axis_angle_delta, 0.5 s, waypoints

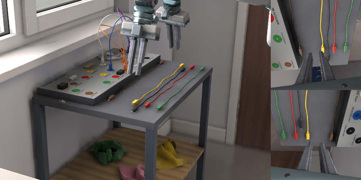R 550 -237 878, 3 -33 -94, 99 -11 7, 19. L 552 157 883, 2 32 -95, -100 -4 -3, 19. Base. Camera -82 1503 1394, 39 -84 -36, -90 -43 1

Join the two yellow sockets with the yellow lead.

right position: -2.8 -1.5 -4.9; rotation: -0.95 0.22 0.21 22.8
left position: -2.5 3.3 -5.4; rotation: 0.99 0.09 -0.09 22.4
base: 0.0 0.0 0.0
